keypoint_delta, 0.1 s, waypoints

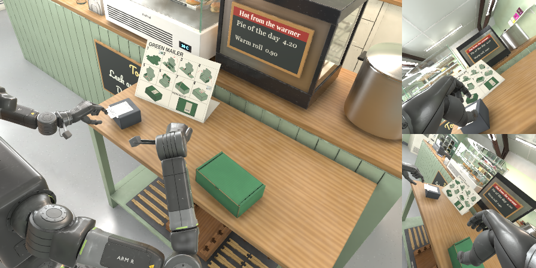R -50 763 725, 2 97 26, 7 -26 96, 62, tips 15 8 124, 21 85 125, 4 85 125, -13 85 122, -27 88 109. L -378 935 1048, 54 72 43, -53 69 -49, 18, tips 15 -24 125, 15 -70 126, 6 -44 74, -10 -40 66, -21 -39 60. Base. Camera 1896, 3 70 72, 100 -5 0

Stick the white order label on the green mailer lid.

R500501500500501495501499504t500500500i500499500m500499500r500499500l500499500 L447508528530466522513477505t500494498i501508498m500500499r500500499l500500500 B499501500
